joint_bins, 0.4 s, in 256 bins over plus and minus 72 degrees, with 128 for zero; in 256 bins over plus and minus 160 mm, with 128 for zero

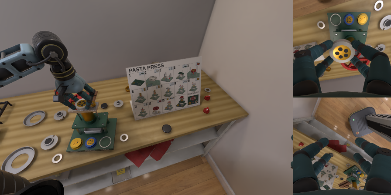R joints 113 69 -72 130 -56 114 90, 300 -238 425, 0 -1 -100, -93 36 0, 50, tips 19 -33 131, 19 33 131, -19 32 131, -19 -33 131. L joints 91 88 -78 124 -85 100 145, 370 358 298, 3 2 -100, -33 95 1, 33, tips 19 25 131, 19 -25 131, -19 -25 130, -19 25 130. Torso joints 791. Base. Head 17 46. Camera 129 24 667, 66 20 -72, 29 -96 0

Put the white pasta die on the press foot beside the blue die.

128 128 128 128 128 128 128 114 128 128 128 128 128 128 128 128 128 128 128 128 110 127 116 137 108 105 138 42 128 128 128 128 128 128 128 128 128 128 128 128 128 128 128 128 128 128
